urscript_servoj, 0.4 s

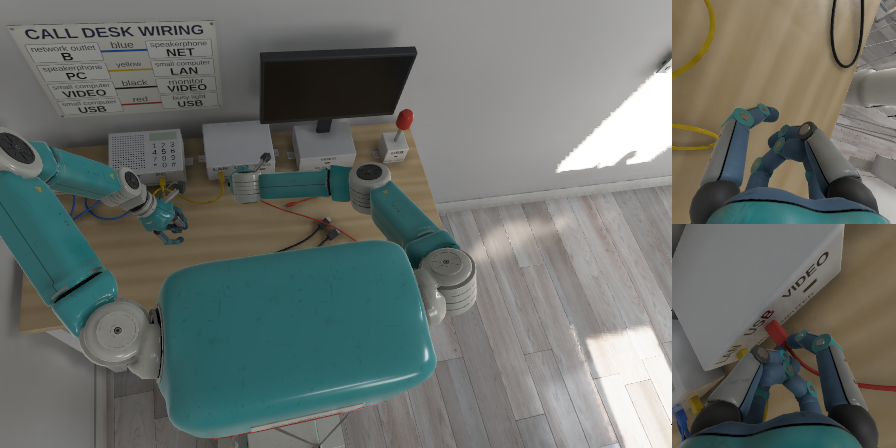R joints 68 7 -82 70 -149 71 88, 527 37 42, 58 1 -82, -82 0 -58, 0, tips 0 13 105, 13 0 122, 0 -16 78, -5 0 123. L joints 102 52 -140 108 -14 23 -111, 368 206 89, -17 -47 -86, -29 -81 50, 0, tips 0 -13 105, 17 0 123, 0 15 78, -17 0 123. Torso joints 482. Base. Camera -165 91 1196, 40 -22 -89, -21 -97 15
servoj([1.1808, 0.1203, -1.4365, 1.2263, -2.5923, 1.2453, 1.5441]) # right
rq_move(255) # right
set_thumb([0.000, 0.013, 0.105]) # right
set_index([0.013, 0.000, 0.122]) # right
set_middle([0.000, -0.016, 0.078]) # right
set_ring([-0.005, 0.000, 0.123]) # right
servoj([1.7888, 0.9120, -2.4506, 1.8885, -0.2388, 0.4091, -1.9457]) # left
rq_move(255) # left
set_thumb([0.000, -0.013, 0.105]) # left
set_index([0.017, 0.000, 0.123]) # left
set_middle([0.000, 0.015, 0.078]) # left
set_ring([-0.017, 0.000, 0.123]) # left
set_torso([0.482])
set_base([0.000, 0.000, 0.0000])

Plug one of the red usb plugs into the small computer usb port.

servoj([1.1764, 0.1179, -1.4402, 1.2294, -2.6017, 1.2611, 1.5584]) # right
set_thumb([0.000, 0.016, 0.102]) # right
set_index([0.001, 0.000, 0.115]) # right
set_middle([0.000, -0.017, 0.079]) # right
set_ring([0.013, 0.000, 0.111]) # right
servoj([1.7892, 0.9111, -2.4507, 1.8888, -0.2386, 0.4085, -1.9450]) # left
set_thumb([0.000, -0.016, 0.102]) # left
set_middle([0.000, 0.017, 0.079]) # left
